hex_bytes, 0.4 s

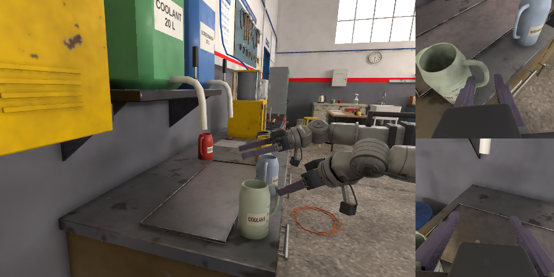R 118 199 760, -96 28 2, 2 0 100, 80. L 220 273 627, -41 59 69, 86 0 51, 30. Camera 394, 0 20 98, 100 -1 0

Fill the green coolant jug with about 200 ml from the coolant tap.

7847F481F8008008000007B48068417FF812800A16
